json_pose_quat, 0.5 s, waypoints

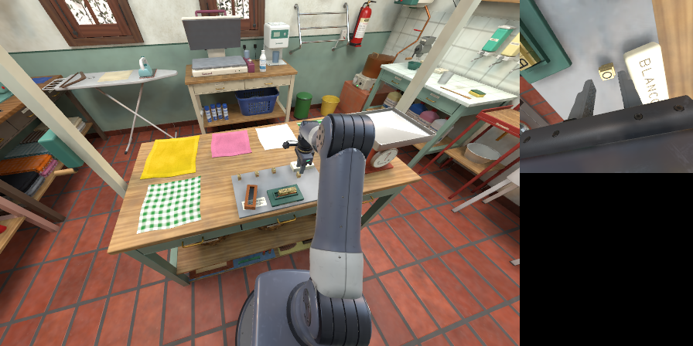R 622 -12 78, 0 -1 -100, 98 19 0, 35. Base. Camera 21 157 699, 67 3 -74, 5 -100 0
{"arm": {"position": [0.622, -0.012, 0.078], "rotation": [0.004, 0.635, 0.772, -0.003], "gripper": 0.035}, "base": [0.000, 0.000, 0.000]}

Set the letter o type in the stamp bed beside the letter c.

{"arm": {"position": [0.622, -0.008, 0.057], "rotation": [0.004, 0.649, 0.761, -0.003]}}
